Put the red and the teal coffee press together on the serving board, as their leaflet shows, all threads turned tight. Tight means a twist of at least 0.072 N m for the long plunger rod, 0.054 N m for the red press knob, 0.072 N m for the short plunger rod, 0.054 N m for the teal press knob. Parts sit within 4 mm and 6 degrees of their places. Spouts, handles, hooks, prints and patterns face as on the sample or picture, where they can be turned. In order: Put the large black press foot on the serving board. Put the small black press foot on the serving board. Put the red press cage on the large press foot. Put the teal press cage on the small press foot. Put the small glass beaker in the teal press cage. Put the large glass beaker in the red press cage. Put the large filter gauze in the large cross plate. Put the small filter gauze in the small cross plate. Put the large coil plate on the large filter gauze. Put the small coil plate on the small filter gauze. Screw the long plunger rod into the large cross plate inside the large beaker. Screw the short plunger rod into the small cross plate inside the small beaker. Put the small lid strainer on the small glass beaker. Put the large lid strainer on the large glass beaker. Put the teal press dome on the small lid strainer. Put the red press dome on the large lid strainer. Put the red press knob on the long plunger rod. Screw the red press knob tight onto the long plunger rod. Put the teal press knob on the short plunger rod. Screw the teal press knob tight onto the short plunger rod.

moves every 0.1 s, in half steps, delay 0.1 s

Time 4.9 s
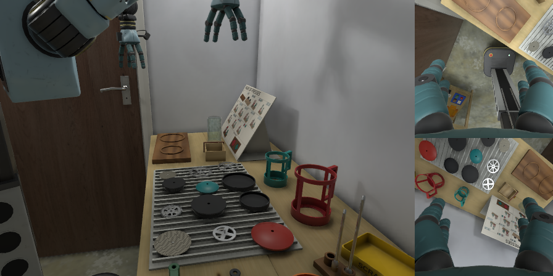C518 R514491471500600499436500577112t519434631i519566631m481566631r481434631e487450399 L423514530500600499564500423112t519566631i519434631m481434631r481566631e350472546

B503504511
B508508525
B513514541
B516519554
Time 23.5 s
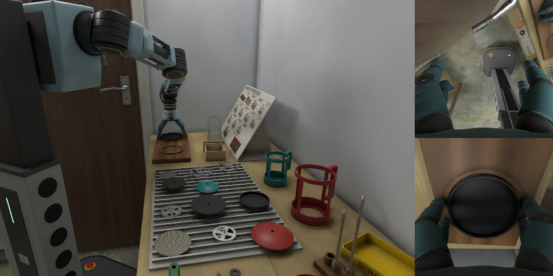C518 R457602565501600501401501483112t519433631i519566631m481566631r481433631e471512497 L369514566500600500591500458112t519566631i519434631m481434631r481566631e295472549

Rt500501500r500501500
Rt500501500
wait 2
R501466497t500510500i500489500m500495500r500506500
R504438491500502500500
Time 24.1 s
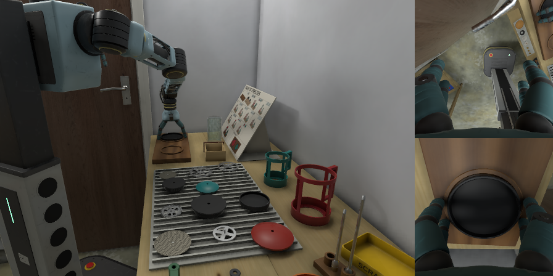C518 R457601565501600501401501483112t519434631i519566631m481566631r481434631e471512497 L369514566500600500591500458112t519566631i519434631m481434631r481566631e295472549

R520424465500508500500t500504500i500496500m500495500r500505500
R536436431500514500500t500502500i500497500m500495500r500505500
R553458404500520500500m500495500r500505500e591452428
R562478387499524503500t500505501i500492502m500492502r500508502e589464412
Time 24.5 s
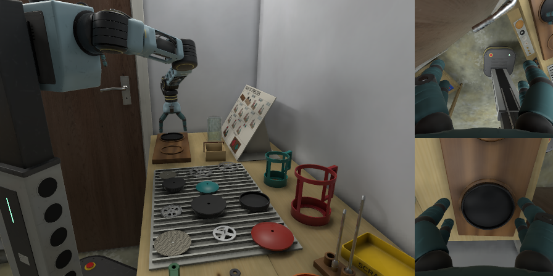C518 R461590558501600501401502488099t519442631i519558631m481559631r481442631e481505492 L369514566500600500591500458112t519566631i519434631m481434631r481566631e295472549

R565492381499528503500t500517502i500475502m500476503r500524503
R566498378496528502500t500504501i500494501m500493501r500507501
R564500379498530501500t500495499i500507498m500505498r500494498
R564500379498530501500
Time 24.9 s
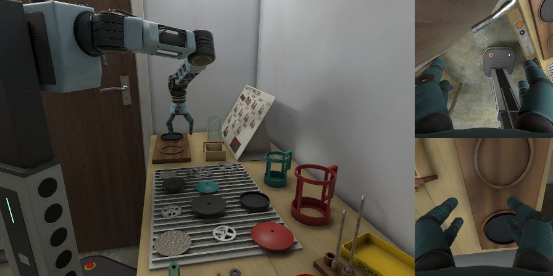C518 R472588538501600501400501504077t519452633i519544633m481546633r481455633e496499476 L369514566500600500591500458112t519566631i519434631m481434631r481566631e295472549

R564500377498530501500m500508498
R566500378498530501500t500498499
R566500378498528501500
R564500382498526501500
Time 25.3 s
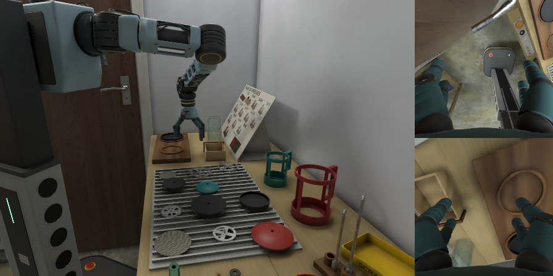C518 R483588518501600501402500522095t519444631i519555631m481555631r481445631e503497456 L369514566500600500591500458112t519566631i519434631m481434631r481566631e295472549

R558498389498520501500
R551498405498516501500
R531500436
R514500467
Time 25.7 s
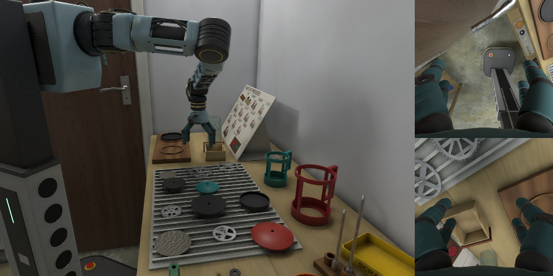C518 R494588500500600501406500533095t519444631i519556631m481555631r481445631e505495435 L369514566500600500591500458112t519566631i519434631m481434631r481566631e295472549

hold
hold
hold
hold
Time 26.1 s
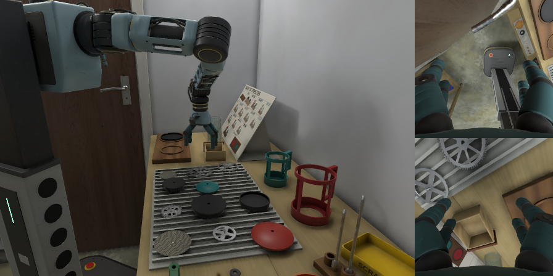C518 R495588497500600501406500534095t519444631i519556631m481555631r481445631e504495431 L369514566500600500591500458112t519566631i519434631m481434631r481566631e295472549

hold
hold
R498498501
hold
hold
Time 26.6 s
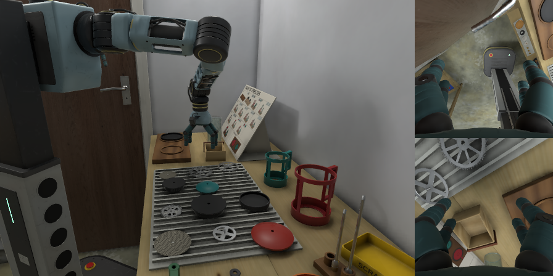C518 R495588497500600501406500534095t519444631i519556631m481555631r481445631e504495431 L369514566500600500591500458112t519566631i519434631m481434631r481566631e295472549

hold
B499499500
B493494500
B482486500
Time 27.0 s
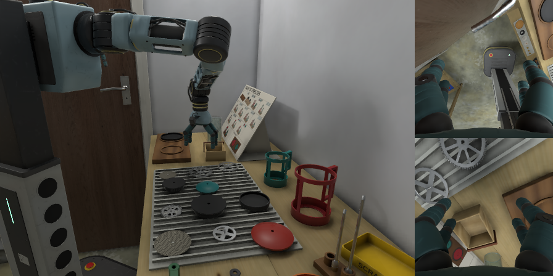C518 R495588497500600500406500534095t519444631i519556631m481555631r481445631e504495431 L369514565500600500591500458112t519566631i519434631m481434631r481566631e295472549

B475480500
B477482500
B487490499
hold
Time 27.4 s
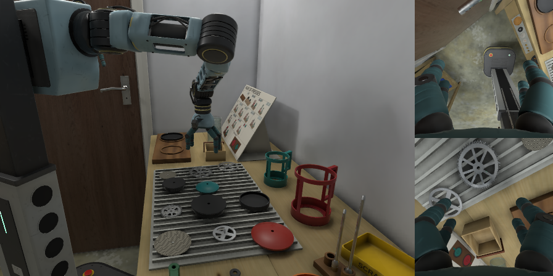C518 R498588484500600501406499534095t519444631i519556631m481555631r481445631e507495420 L372513551500600501591500458112t519566631i519434631m481434631r481566631e298472538

hold
hold
hold
hold
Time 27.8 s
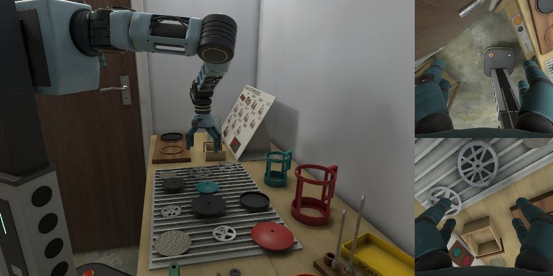C518 R497588487500600500406500534095t519444631i519556631m481555631r481445631e507495420 L372515556500600499591500458112t519566631i519434631m481434631r481566631e298472537

hold
hold
hold
hold
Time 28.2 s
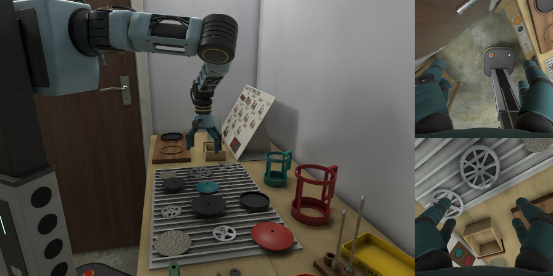C518 R498588485500600501406500534095t519444631i519556631m481555631r481445631e507495419 L372514553500600500591500458112t519566631i519434631m481434631r481566631e298472537

hold
hold
hold
R513500473500508500500
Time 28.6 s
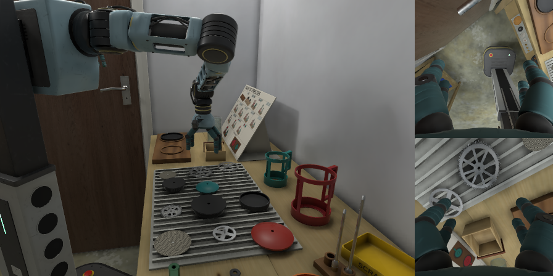C518 R497588485500600501406500534095t519444631i519556631m481555631r481445631e507495419 L372514554500600500591500458112t519566631i519434631m481434631r481566631e298472537

R529504448500518500500
R543506420500528500500
R552506402500538500500
R556506393500544500500
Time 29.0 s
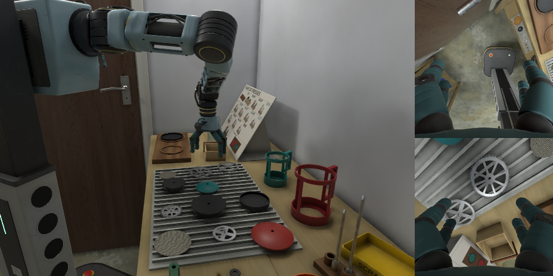C518 R503589476500600501411500545096t519444631i519556631m481555631r481445631e505494412 L372514554500600500591500458112t519566631i519434631m481434631r481566631e298472537

R557506390500550500500
R557506390499554498500
R558506389497556499500
R559506391497558499500e459490440
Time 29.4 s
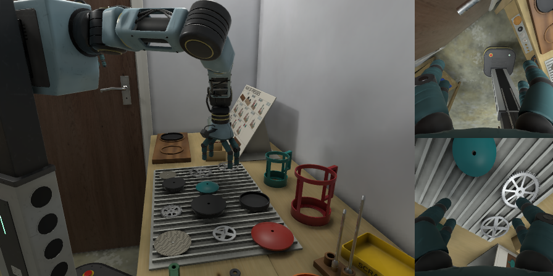C518 R513590457500600501428499569096t519444631i519556631m481555631r481445631e500491397 L372514554500600500591500458112t519566631i519434631m481434631r481566631e298472537

R558506389500558500500e463492447
R558508389500556500500e465494451
R558506389499554498500e469494460
R557506395499548498500e474496469
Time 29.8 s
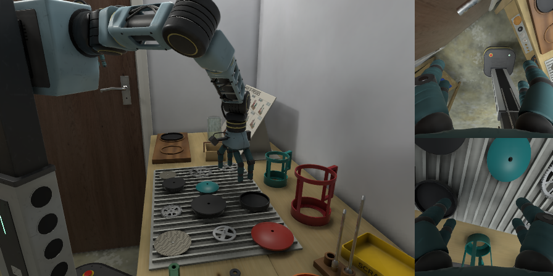C518 R524592438500600501456499590096t519444631i519556631m481555631r481445631e493490387 L372514554500600500591500458112t519566631i519434631m481434631r481566631e298472537

R553506399497542499500e480498475
R544504413499532498500e486502483
R537504430499524498500e491500487
R522500456499514498500e494502494
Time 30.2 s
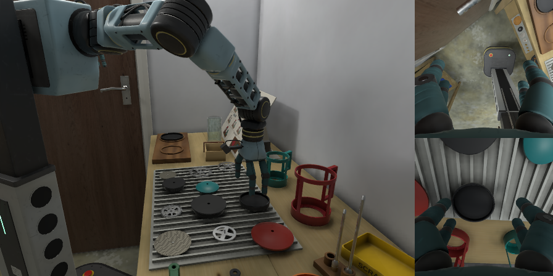C518 R533593422500600500479500598096t519444631i519556631m481555631r481445631e489489382 L372514554500600500591500458112t519566631i519434631m481434631r481566631e298472538

hold
R501498493
hold
hold
hold
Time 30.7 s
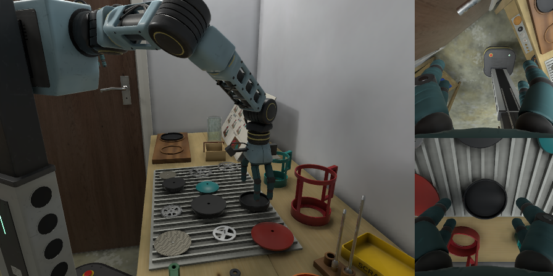C518 R535593417500600500483500599096t519444631i519556631m481555631r481445631e488489381 L372514554500600500591500458112t519566631i519434631m481434631r481566631e298472538

hold
hold
R496500502
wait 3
R496514500
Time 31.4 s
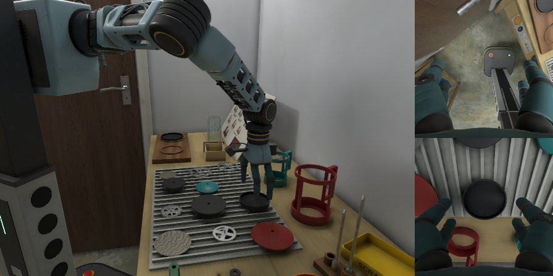C518 R535593418500600500483500599096t519444631i519556631m481555631r481445631e488489382 L372514554500600500591500458112t519566631i519434631m481434631r481566631e298472538

R496530500501502502500
R496536500
R497534499
R497532499
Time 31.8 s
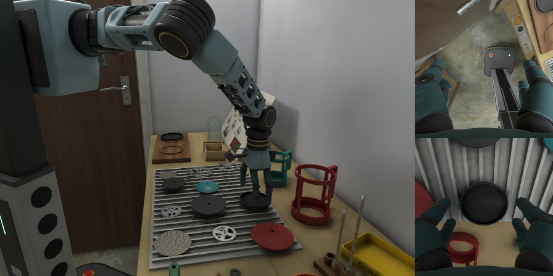C518 R534598418499600500484500599096t519444631i519556631m481555631r481445631e490490384 L372514554500600500591500458112t519566631i519434631m481434631r481566631e298472537

R497528499
R497518499
hold
hold
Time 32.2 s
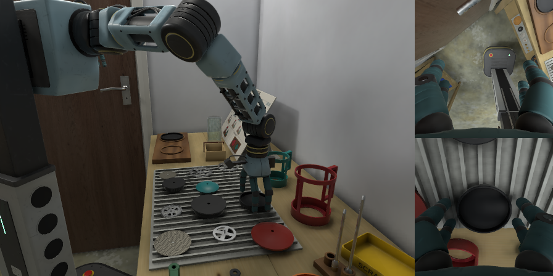C518 R534603418499600500484500599096t519444631i519556631m481555631r481445631e493492387 L372514554500600500591500458112t519566631i519434631m481434631r481566631e298472537

hold
Rt500505500i500495500m500495500r500505500
hold
Rt500505500i500495500m500495500r500505500
Rt500505500i500495500m500495500r500505500
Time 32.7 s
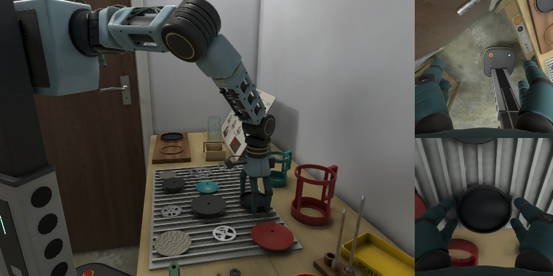C518 R534603418500600500484500599088t519448631i519552631m481552631r481448631e493492387 L372514554500600500591500458112t519566631i519434631m481434631r481566631e298472537

Rt500505500i500495500m500495500r500505500
Rt500505500i500495500m500495500r500505500
Rt500505500i500495500m500495500r500505500
Rt500501500i500498500m500498500r500502500
Rt500506501i500490501m500490501r500510501
Rt500512500i500482500m500481500r500518500
Rt500515500i500477499m500477499r500523499
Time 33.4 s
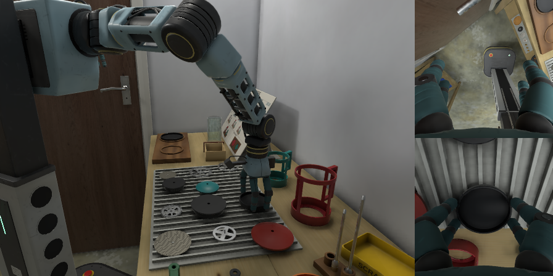C518 R534603418500600500484500599075t519454631i519546631m481546631r481454631e493492387 L372514554500600500591500458112t519566631i519434631m481434631r481566631e298472537

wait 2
R490474510500496500500
R479452525500490500500
R459446554500480500500
R440458582500472500500
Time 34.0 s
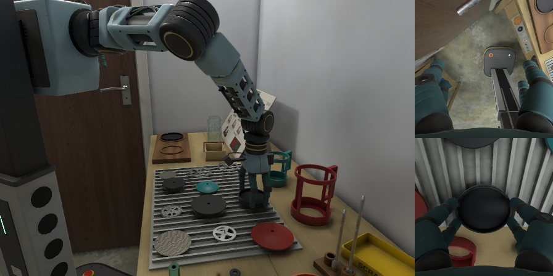C518 R533599420499600500482500598074t519455631i519546631m481546631r481454631e491490385 L372514554500600500591500458112t519566631i519434631m481434631r481566631e298472538

R428474602500462500500
R424484611500458500500
R420488613500454500500
R420490613500450500500
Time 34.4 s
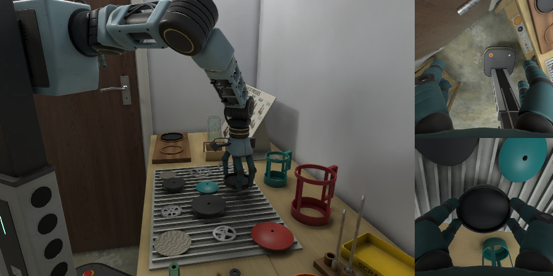C518 R522594436500600500462500593074t519455631i519546631m481546631r481454631e492489387 L372514554500600500591500458112t519566631i519434631m481434631r481566631e299472538

R419490612503448501500
R419490612503446501500
R419488612503444501500
R419488612500444500500
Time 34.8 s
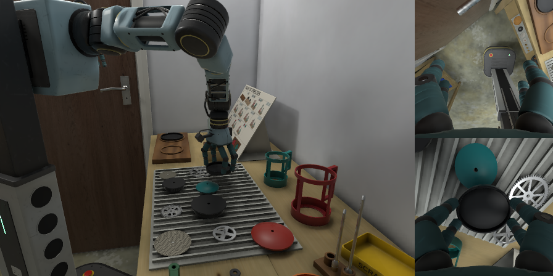C518 R509592456500600500436500577074t519455631i519546631m481546631r481454631e499491396 L372514554500600500591500458112t519566631i519434631m481434631r481566631e298472537

R419488612500442500500
R419490612501442502500e534522609
R420490613503444501500e527516617
R422490612503444501500
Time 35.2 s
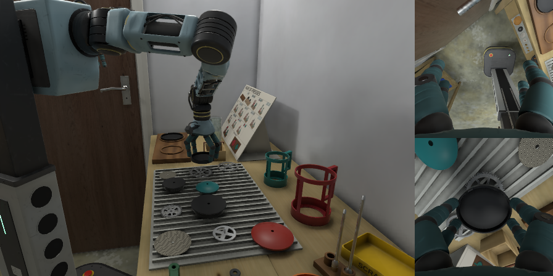C518 R495591475500600499413500550074t519455631i519546631m481546631r481454631e505495412 L372514554500600500591500458112t519566631i519434631m481434631r481566631e298472537

R421492611502446499500
R419496612500448500500
R419500612500450500500
R419506612501454502500
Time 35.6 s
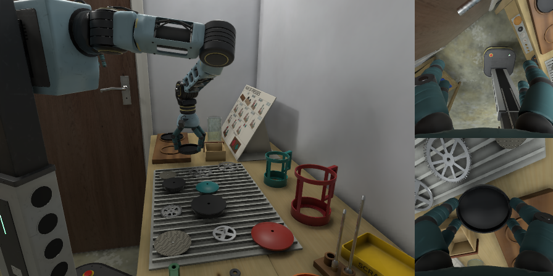C518 R481590495500600500402500519074t519455631i519546631m481546631r481454631e507498434 L372514554500600500591500458112t519566631i519434631m481434631r481566631e298472537

R422508608503458501500e463520626
R425512602503464501500e456516617
R438518583503472501500
R454522563503480501500
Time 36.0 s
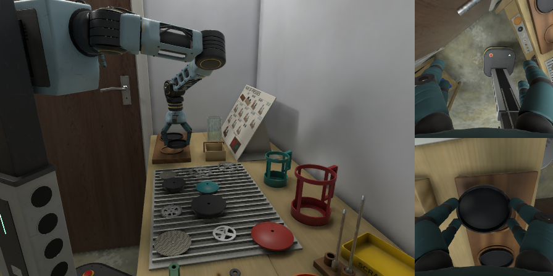C518 R468591514500600499400500493074t519455631i519546631m481546631r481454631e502501456 L372514554500600500591500458112t519566631i519434631m481434631r481566631e298472537

R475518534
R490508515502494499500
R498502501502498499500
hold
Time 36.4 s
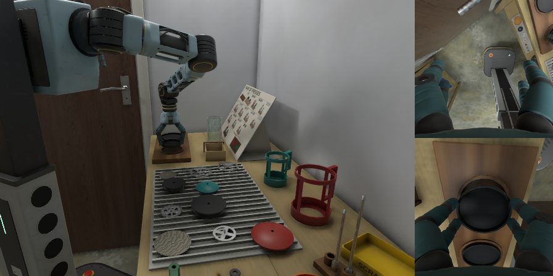C518 R462594523500600500401500484074t519455631i519546631m481546631r481454631e497504465 L372514554500600500591500458112t519566631i519434631m481434631r481566631e298472537

hold
hold
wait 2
R503500496
hold
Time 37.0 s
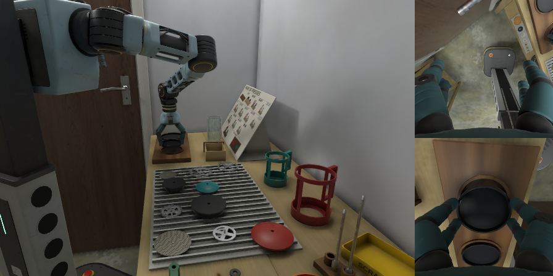C518 R462595523500600500401500484074t519455631i519546631m481546631r481454631e497504465 L372514554500600500591500458112t519566631i519434631m481434631r481566631e298472537

hold
R501498497
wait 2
R498506496
R496512497
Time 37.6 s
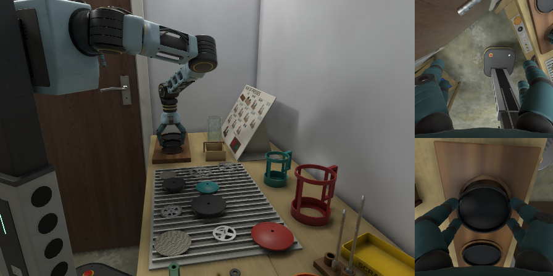C518 R462595523500600500401500484074t519455631i519546631m481546631r481454631e497504464 L372514554500600500591500458112t519566631i519434631m481434631r481566631e298472537

R495518496
R496518497
R498522496
R499524498
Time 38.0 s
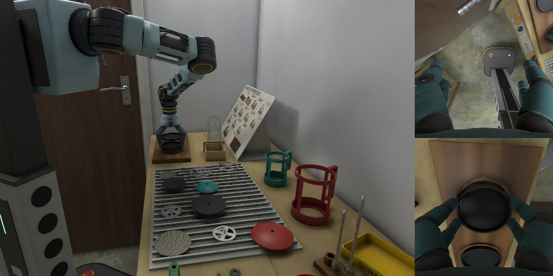C518 R462597522500600500401500484074t519455631i519546631m481546631r481454631e496505465 L372514554500600500591500458112t519566631i519434631m481434631r481566631e298472537

R499518498
hold
hold
hold
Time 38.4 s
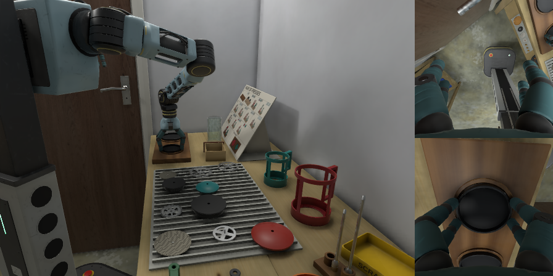C518 R462601522500600500401500484074t519455631i519546631m481546631r481454631e496507466 L372514554500600500591500458112t519566631i519434631m481434631r481566631e298472537

Rt500507500i500489500m500489500r500511500
Rt500499500i500501500m500501500r500501500
Rt500498500i500502500m500502500r500498500
Rt500496500i500504500m500504500r500496500
Rt500490500i500509500m500509500r500490500
Rt500490500i500509500
Rt500494500i500505500m500505500r500494500
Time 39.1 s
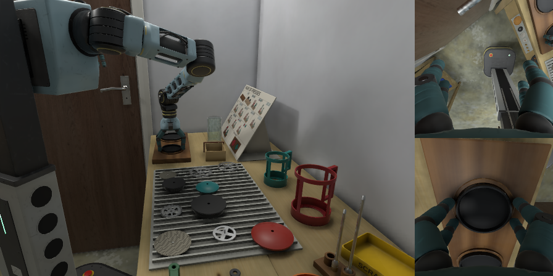C518 R462601522500600500401500484090t519447631i519553631m481553631r481447631e496507466 L372514554500600500591500458112t519566631i519434631m481434631r481566631e298472537

Rr500498500
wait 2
R503468494500502500500t499491500i500510500m500510500r500490500
R511438487500504500500
R535426463500510500500
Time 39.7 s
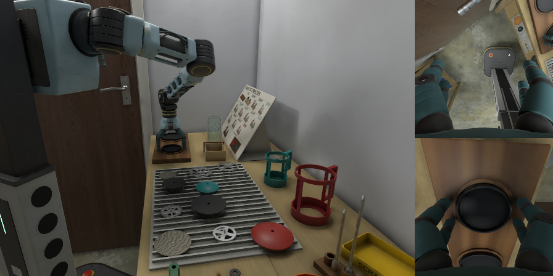C518 R462600522500600500401500484101t519441631i519558632m481559631r481441631e496506465 L372514554500600500591500458112t519566631i519434631m481434631r481566631e298472537

R561436436500516500500t500498500
R580452412500520500500
R590464402498524501500
R594472400498526501500e530472379
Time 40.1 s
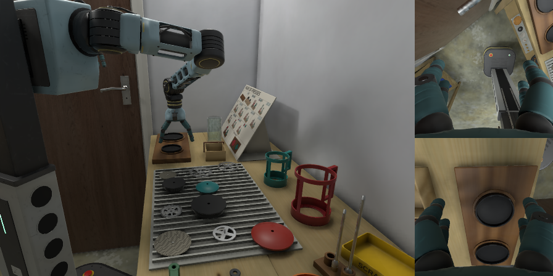C518 R470588514500600501400500492112t518434631i519566631m481566631r481434631e503500452 L372514554500600500591500458112t519566631i519434631m481434631r481566631e298472537

R594476400498528501500e519476379
R593478398497530499500e509478377
R593478398499530498500e498482378
R593478398499532498500
